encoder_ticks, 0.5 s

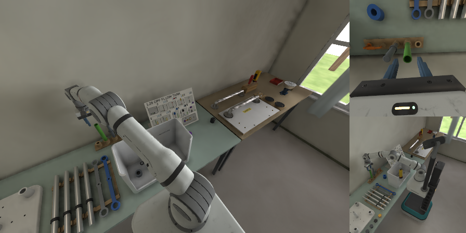R joints -20 60 49 0 71 17, 741 254 239, 0 0 -100, -5 100 0, 47. Torso joints 534. Base. Head -32 45. Camera -7 107 848, 60 -37 -71, -53 -85 0
1816,2733,2609,2051,2852,2246,47,534,0,0,2048,1686,2559

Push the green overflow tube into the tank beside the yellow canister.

1816,2756,2624,2051,2814,2246,47,534,0,0,2048,1688,2559
